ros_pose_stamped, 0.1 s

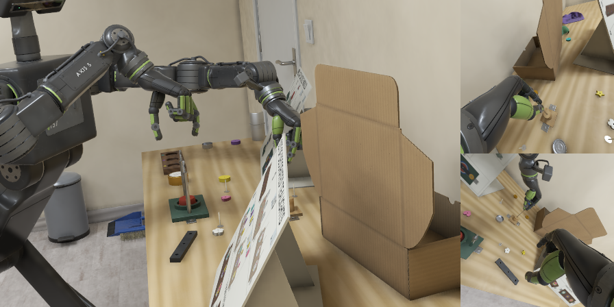R 504 -159 243, 7 -17 -98, 90 43 -1, 41, tips 15 9 125, 15 85 125, 6 44 74, -10 40 66, -21 39 59. L 688 12 137, -8 -32 -94, -97 26 -1, 0, tips 15 -40 125, 16 -55 126, 6 -44 67, -10 -42 60, -22 -40 54. Base. Camera 1107 -1318 525, -37 89 -25, 93 36 -10
right_pose: {position: {x: 0.5039, y: -0.1589, z: 0.2425}, orientation: {x: 0.532, y: 0.842, z: -0.052, w: 0.076}}
right_gripper: {position: 0.0410}
right_thumb: {thumb_x: 0.0151, thumb_y: 0.0086, thumb_z: 0.1247}
right_index: {index_x: 0.0154, index_y: 0.0853, index_z: 0.1251}
right_middle: {middle_x: 0.0062, middle_y: 0.0438, middle_z: 0.0742}
right_ring: {ring_x: -0.0097, ring_y: 0.0403, ring_z: 0.0660}
right_little: {little_x: -0.0212, little_y: 0.0388, little_z: 0.0591}
left_pose: {position: {x: 0.6876, y: 0.0122, z: 0.1368}, orientation: {x: 0.599, y: -0.783, z: 0.105, w: 0.132}}
left_gripper: {position: 0.0000}
left_thumb: {thumb_x: 0.0148, thumb_y: -0.0401, thumb_z: 0.1245}
left_index: {index_x: 0.0163, index_y: -0.0547, index_z: 0.1257}
left_middle: {middle_x: 0.0064, middle_y: -0.0439, middle_z: 0.0671}
left_ring: {ring_x: -0.0096, ring_y: -0.0418, ring_z: 0.0597}
left_little: {little_x: -0.0216, little_y: -0.0405, little_z: 0.0543}
base: {forward: 0.0000, left: 0.0000, turn_left: 0.000}

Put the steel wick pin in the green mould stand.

right_gripper: {position: 0.0412}
right_thumb: {thumb_x: 0.0152, thumb_y: 0.0083, thumb_z: 0.1247}
right_index: {index_x: 0.0154, index_y: 0.0855, index_z: 0.1251}
right_middle: {middle_x: 0.0062, middle_y: 0.0439, middle_z: 0.0740}
right_ring: {ring_x: -0.0098, ring_y: 0.0403, ring_z: 0.0661}
right_little: {little_x: -0.0213, little_y: 0.0388, little_z: 0.0588}
left_pose: {position: {x: 0.6879, y: 0.0133, z: 0.1494}, orientation: {x: 0.599, y: -0.783, z: 0.105, w: 0.132}}
left_gripper: {position: 0.0004}
left_thumb: {thumb_x: 0.0158, thumb_y: -0.0456, thumb_z: 0.1229}
left_index: {index_x: 0.0171, index_y: -0.0496, index_z: 0.1240}
left_middle: {middle_x: 0.0064, middle_y: -0.0439, middle_z: 0.0673}
left_ring: {ring_x: -0.0097, ring_y: -0.0419, ring_z: 0.0597}
left_little: {little_x: -0.0214, little_y: -0.0405, little_z: 0.0543}
base: {forward: -0.0001, left: 0.0000, turn_left: 0.000}
